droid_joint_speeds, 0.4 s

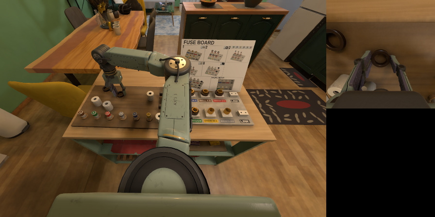R joints 13 99 -93 85 -81 88 -107, 728 285 33, 0 0 -100, -3 -100 0, 48. Torso joints 596. Base. Head 1 53. Camera 230 1 537, 60 1 -80, 1 -100 0

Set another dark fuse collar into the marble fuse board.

[0.00, 0.01, 0.01, 0.00, 0.01, 0.01, 0.00, 0.66, 0.000, 0.000, 0.000, 0.000, 0.00, 0.00]
